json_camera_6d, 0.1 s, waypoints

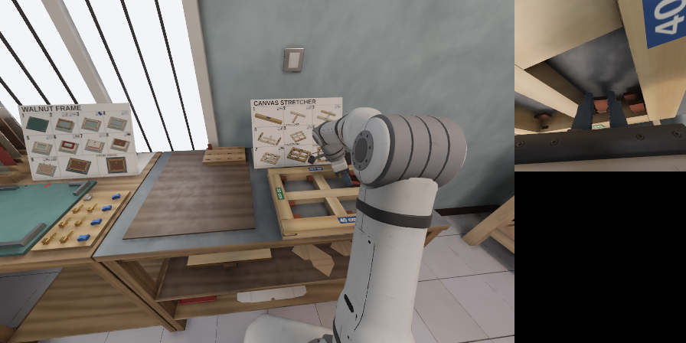R 357 35 675, 55 74 37, 24 -58 78, 19. Base. Camera 461, 0 -80 -60
{"arm": {"position": [0.357, 0.035, 0.675], "rotation": [-0.796, 0.342, 0.500, 0.243, -0.576, 0.781], "gripper": 0.019}, "base": [0.000, 0.000, 0.000]}

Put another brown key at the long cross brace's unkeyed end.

{"arm": {"position": [0.361, 0.038, 0.674], "rotation": [-0.796, 0.338, 0.503, 0.243, -0.582, 0.776], "gripper": 0.018}, "base": [-0.001, 0.000, -0.001]}
